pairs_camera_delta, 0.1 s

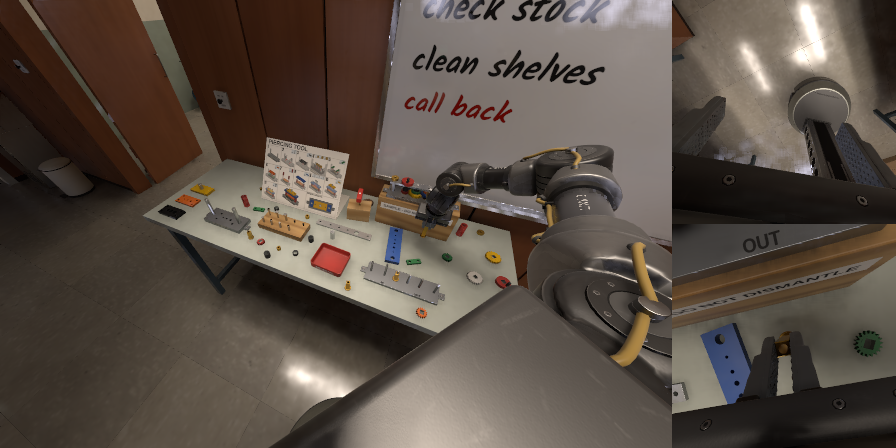R 357 6 878, 14 41 90, 92 29 -28, 13. L -574 131 259, 0 70 72, 88 -34 33, 110. Base. Head -28 46. Camera 748, 0 -70 -72

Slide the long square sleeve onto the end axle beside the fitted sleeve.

R: position x=-3 y=-8 z=-17 rotation rx=-5.0 ry=-1.4 rz=+1.4 grip=-7 | L: position x=+0 y=+0 z=+0 | base forward=+0 left=+0 turn_left=+0.0
